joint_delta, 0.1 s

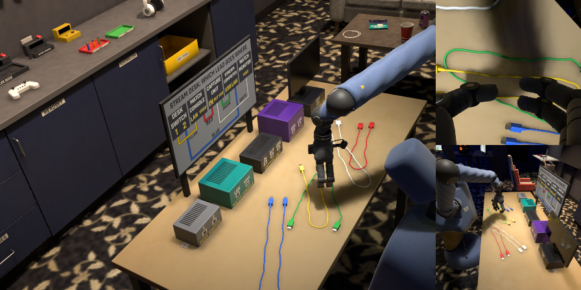R joints 149 29 -116 129 -58 42 48, 512 -64 868, -2 4 -100, -80 60 4, 27, tips 0 -26 159, 15 24 160, -15 24 160. Torso joints 301. Base. Camera -437 959 2022, 69 -44 -57, -61 -78 -13

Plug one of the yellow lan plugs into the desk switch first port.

R493497492480480487624501t500500500i500500500m500500500
